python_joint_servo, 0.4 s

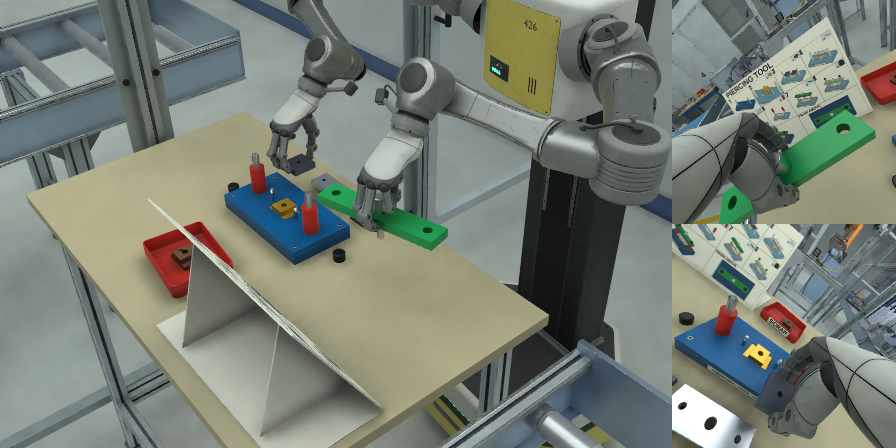R joints 78 66 -90 134 40 -68 92, 583 -164 94, 0 0 -100, 99 11 0, 48, tips 13 17 134, 26 81 135, 7 82 135, -11 45 62. L joints 72 65 -63 128 56 -97 96, 622 226 197, 0 1 -100, -94 -35 0, 41, tips 14 -21 134, 26 -78 135, 7 -79 135, -11 -47 60. Torso joints 742. Base. Camera 1211 1151 986, -38 -71 -59, -86 51 -5
right.servo_j([1.363, 1.158, -1.577, 2.334, 0.697, -1.190, 1.611])
right.gripper.move(0.048)
right.move_thumb(0.013, 0.017, 0.134)
right.move_index(0.026, 0.081, 0.135)
right.move_middle(0.007, 0.082, 0.135)
right.move_ring(-0.011, 0.045, 0.062)
left.servo_j([1.261, 1.129, -1.093, 2.239, 0.971, -1.686, 1.673])
left.gripper.move(0.041)
left.move_thumb(0.014, -0.021, 0.134)
left.move_index(0.026, -0.078, 0.135)
left.move_middle(0.007, -0.079, 0.135)
left.move_ring(-0.011, -0.047, 0.060)
torso.move(0.742)
base.move(0.000, 0.000, 0.000)

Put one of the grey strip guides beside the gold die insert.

right.servo_j([1.408, 1.036, -1.564, 2.099, 0.784, -1.119, 1.517])
right.gripper.move(0.033)
right.move_thumb(0.015, 0.045, 0.128)
right.move_index(0.025, 0.068, 0.133)
right.move_middle(0.007, 0.068, 0.131)
right.move_ring(-0.011, 0.045, 0.061)
left.servo_j([1.261, 1.131, -1.092, 2.243, 0.972, -1.687, 1.675])
left.gripper.move(0.027)
left.move_thumb(0.021, -0.065, 0.118)
left.move_index(0.023, -0.056, 0.128)
left.move_middle(0.005, -0.057, 0.127)
left.move_ring(-0.011, -0.046, 0.060)
torso.move(0.744)
